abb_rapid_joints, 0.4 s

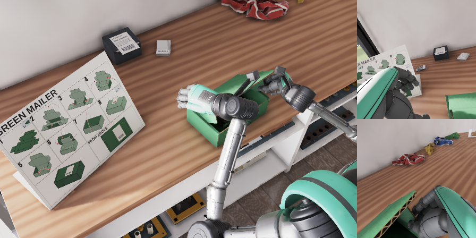R joints 19 14 -33 115 -25 -85 110, 544 -117 966, 65 31 -70, 45 -90 2, 0, tips 16 34 125, 21 51 125, 4 47 125, -13 47 121, -28 49 109. L joints 33 30 -26 128 4 -96 64, 519 168 1074, 39 -15 -91, -84 -46 -28, 60, tips 15 -9 125, 21 -84 125, 4 -84 125, -13 -85 121, -27 -87 109. Torso joints 305. Base. Camera -79 602 1924, 53 -32 -78, -53 -85 -1
T_ROB_R: MoveAbsJ [18.9,14.2,-32.7,114.9,-25.1,-84.7,109.7], vmax, fine, tool0;
T_ROB_R: g_MoveTo 0.0;
T_ROB_R: Set_thumb [15.5,34.3,124.7];
T_ROB_R: Set_index [20.8,50.8,124.9];
T_ROB_R: Set_middle [3.6,47.2,124.7];
T_ROB_R: Set_ring [-12.7,46.9,120.9];
T_ROB_R: Set_little [-27.7,49.2,109.0];
T_ROB_L: MoveAbsJ [32.8,29.5,-25.8,128.0,4.1,-96.0,64.3], vmax, fine, tool0;
T_ROB_L: g_MoveTo 60.2;
T_ROB_L: Set_thumb [15.3,-9.1,124.5];
T_ROB_L: Set_index [21.0,-84.3,125.1];
T_ROB_L: Set_middle [3.8,-84.3,125.4];
T_ROB_L: Set_ring [-12.5,-85.0,121.5];
T_ROB_L: Set_little [-27.5,-86.7,108.8];
Set_torso [305.1];
Set_base [0.0,0.0,0.0];

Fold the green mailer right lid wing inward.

T_ROB_R: MoveAbsJ [18.9,14.3,-32.6,114.8,-25.0,-84.6,109.7], vmax, fine, tool0;
T_ROB_R: Set_thumb [14.8,40.4,123.2];
T_ROB_R: Set_index [20.5,49.8,123.9];
T_ROB_R: Set_middle [4.0,46.1,124.3];
T_ROB_R: Set_ring [-12.7,47.0,120.9];
T_ROB_L: MoveAbsJ [42.1,33.8,-26.9,124.4,17.3,-91.9,43.2], vmax, fine, tool0;
T_ROB_L: g_MoveTo 60.5;
T_ROB_L: Set_thumb [14.9,-8.6,124.0];
T_ROB_L: Set_index [21.0,-83.9,125.0];
T_ROB_L: Set_middle [3.8,-84.4,125.6];
T_ROB_L: Set_ring [-12.4,-85.3,121.4];
T_ROB_L: Set_little [-27.1,-86.3,108.8];
Set_base [0.0,0.1,0.0];
